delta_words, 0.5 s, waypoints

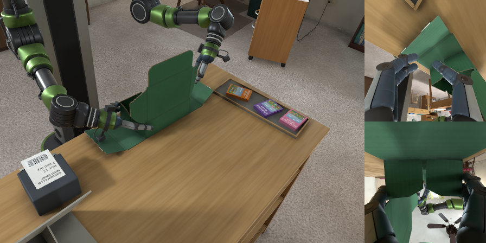R -107 694 748, 62 44 65, -75 6 66, 126, tips 0 -84 139, 12 77 144, -12 77 144. L 117 659 965, -28 96 -2, -8 -4 -100, 30, tips 0 24 146, 12 -23 146, -12 -23 146. Base. Camera 746, 6 68 73, 100 -9 0

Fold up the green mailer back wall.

R down 1 away 1 tipaway 0t500510505i500484506m500491504 L right 65 down 45 away 46 tipaway 5 ccw 24 tipleft 20 open 1t500501500i500500501m500500501 B500500500
